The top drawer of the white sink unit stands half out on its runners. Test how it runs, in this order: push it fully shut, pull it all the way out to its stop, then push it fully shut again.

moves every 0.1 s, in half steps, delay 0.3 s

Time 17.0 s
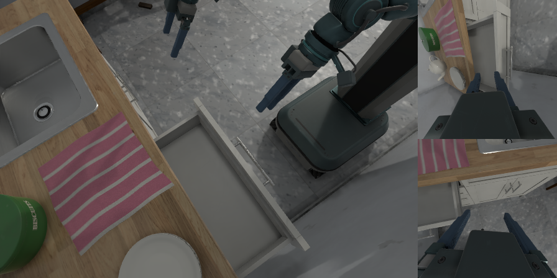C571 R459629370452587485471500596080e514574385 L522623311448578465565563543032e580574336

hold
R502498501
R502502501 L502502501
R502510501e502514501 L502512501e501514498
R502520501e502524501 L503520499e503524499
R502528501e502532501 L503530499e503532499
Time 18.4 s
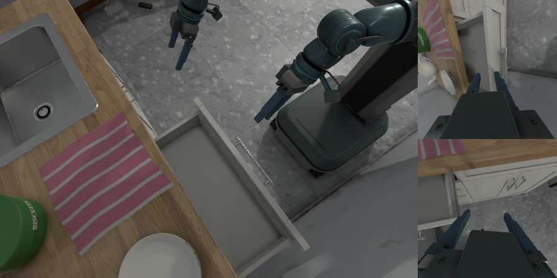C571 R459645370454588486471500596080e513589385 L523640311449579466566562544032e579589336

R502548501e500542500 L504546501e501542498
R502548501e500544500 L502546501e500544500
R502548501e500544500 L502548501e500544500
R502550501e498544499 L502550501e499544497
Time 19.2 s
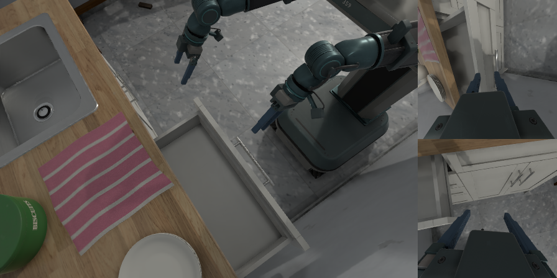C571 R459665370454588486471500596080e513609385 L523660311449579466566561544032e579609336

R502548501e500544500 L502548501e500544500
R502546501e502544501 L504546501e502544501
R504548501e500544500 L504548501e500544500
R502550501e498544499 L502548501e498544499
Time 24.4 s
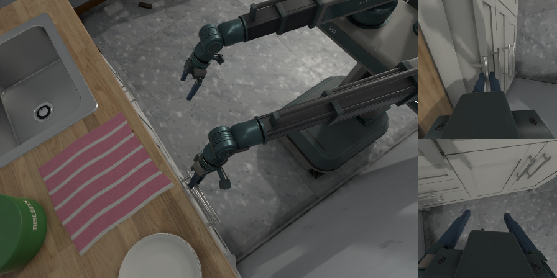C571 R459691370452587485471500596080e514636386 L473690277458584467570554547012e523636305

L593498559493494491500
L593498559495494492500
L593498559495494492500
L593500559495494490500
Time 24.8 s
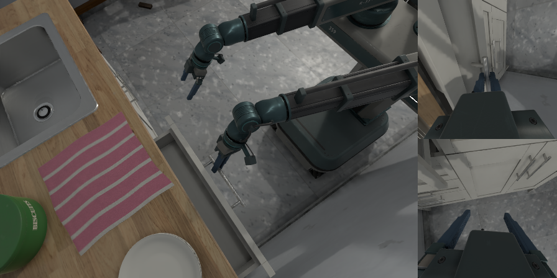C571 R459691370452587485471500596080e514636386 L492690289463584461571553547012e539636320

L592500556495496490500
L592500556495496490500
L596500557495494490500
L596500557496494488500
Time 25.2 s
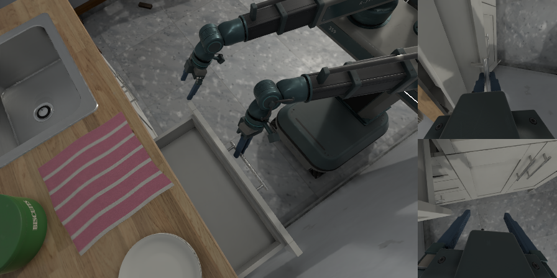C571 R459691370452587485471500596080e514636386 L511689301470584455572551548012e554636333

L594500557496496488500
L594500557496496488500
L594500557496496488500
L594500557498496489500
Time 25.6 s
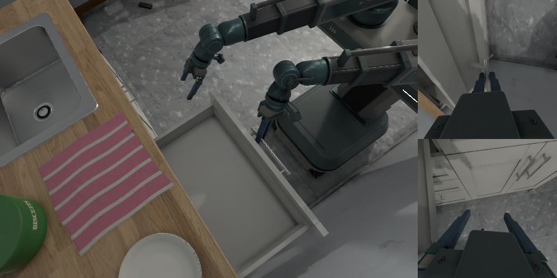C571 R459691370452587485471500596080e514636386 L527689312477584452573548549012e568636345

L591500553498496489500
L585500551499496487500
L567500538
L546500526
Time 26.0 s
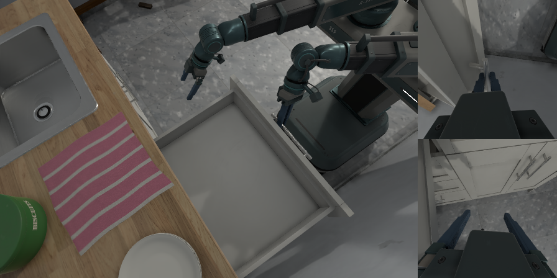C571 R459691370452587485471500596080e514636386 L548689325486584448575543550012e582636356

L529500515
L522500508
hold
L508500501
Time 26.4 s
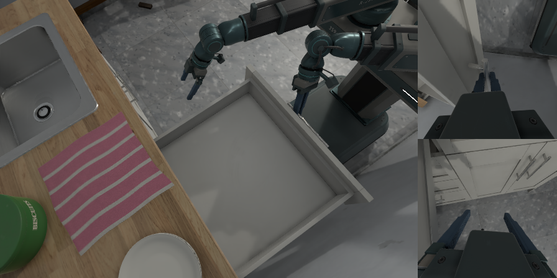C571 R459691370452587485471500596080e514636386 L562689334491584447576540551012e592636363

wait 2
L510500502
L515500506
L519500507
L502496501500500500500
L503498499501500498500
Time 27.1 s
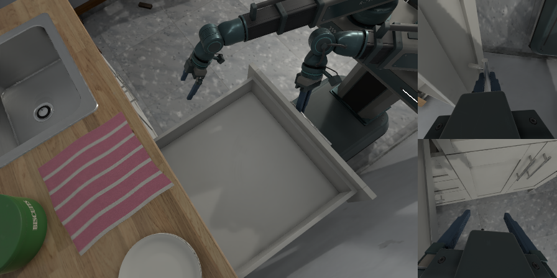C571 R459691370452587485471500596080e514636386 L563689335491584447576540551012e593636364

L504498500
hold
hold
hold
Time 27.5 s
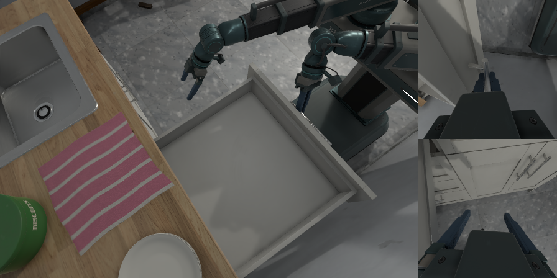C571 R459691370452587485471500596080e514636386 L563689335491584447576540551012e593636364

L488498487
L466500472
L433498451500502504500
L414498440502504511500
L403498434503506514500
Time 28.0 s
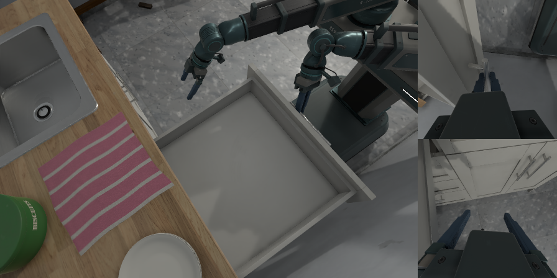C571 R459691370452587485471500596080e514636386 L562689334492585448577539551012e592636364

L403498434502506511500
L402496436502506511500
L404496436504506512500
L406496437504506512500
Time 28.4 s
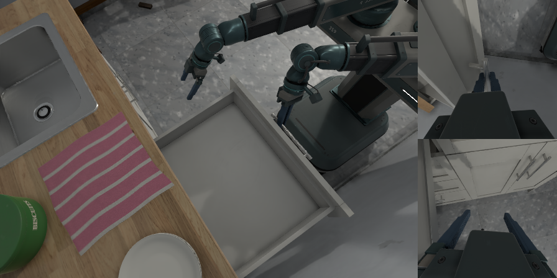C571 R459691370452587485470500596080e514636386 L543690322484585450575543550012e580636354

L406496437504506512500
L405496439504506512500
L404496438505506510500
L405496439505508510500
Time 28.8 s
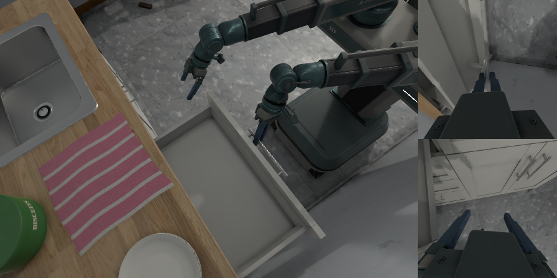C571 R459691370452587485470500596080e514636386 L523690308476585453573548549012e564636342

L407496440505508510500
L407496440507506509500
L407496440507506509500
L407496441505508508500
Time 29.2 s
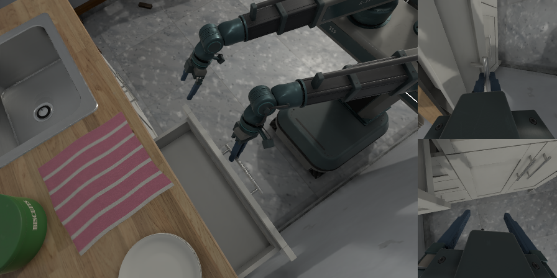C571 R459691370452587485471500596080e514636386 L502690295467585459572551547012e548636328

L409494442505508508500
L412494445507506509500
L419494448508506507500
L438496462505506504500
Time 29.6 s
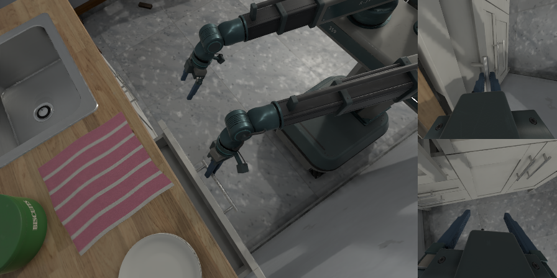C571 R459691370452587485471500596080e514636386 L484690283461585464571552547012e532636313

L460496474501502503520
L479496488
L491496495
L502496501500502500500
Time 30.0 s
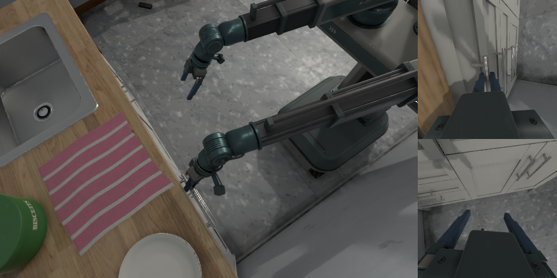C571 R459691370452587485471500596080e514636386 L465690271456585470571553547012e517636299

hold
hold
L502496501
hold
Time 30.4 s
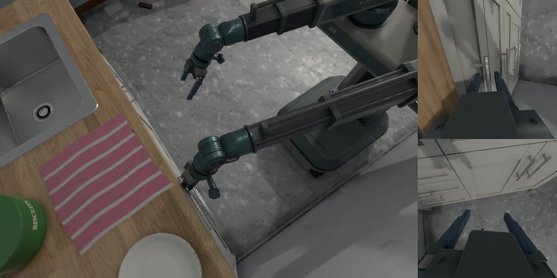C571 R459691370452587485471500596080e514636386 L463690270455585471571553546032e514636297

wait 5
L506488502498500506500
L512482507494500511540
L531474520491500514540
L548470531489500517540
L567478544494500511540
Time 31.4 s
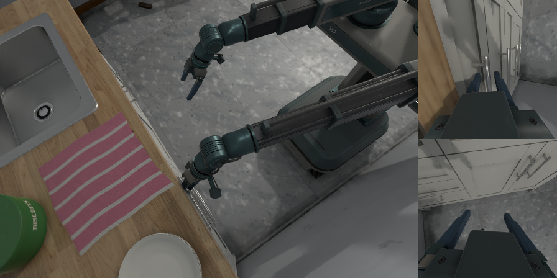C571 R459691370452587485471500596080e514636386 L463689270454584470570555546032e515636297

L577492550497500501535
L583500553501500496500
L582504550504500495500
L566504542
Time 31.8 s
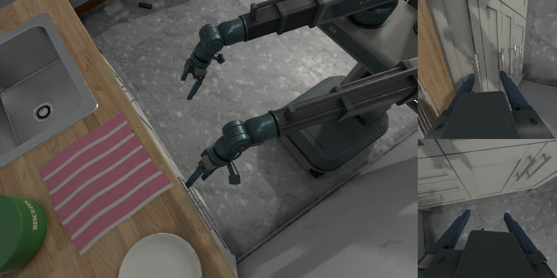C571 R459691370452587485471500596080e514636386 L475685278446577465564564542066e530636306

L546502530501500496500
L524500515
hold
hold
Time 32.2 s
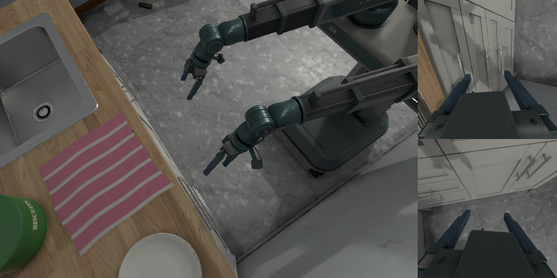C571 R459691370452587485471500596080e514636386 L490686288448579466566562543080e545636315

hold
L503498499
hold
hold
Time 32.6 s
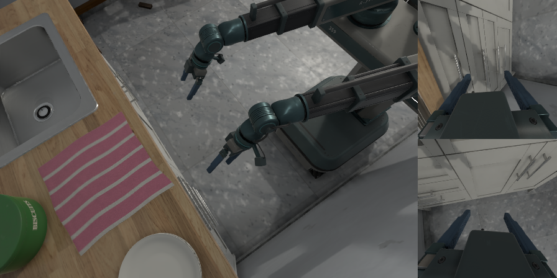C571 R459691370452587485471500596080e514636386 L492686289449579466566561543080e548636317

hold
hold
hold
hold
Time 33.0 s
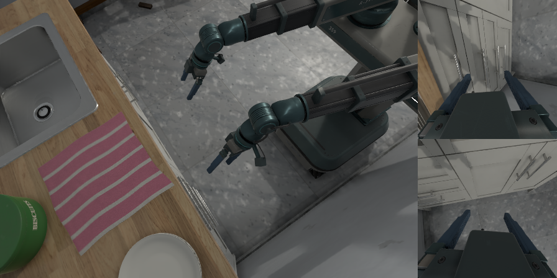C571 R459691370452587485471500596080e514636386 L492686289449579467567561543080e548636317

hold
hold
hold
hold
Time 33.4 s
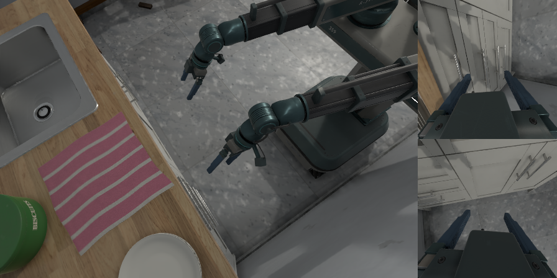C571 R459691370452587485471500596080e514636386 L492686289449579467567561543080e547636317

done
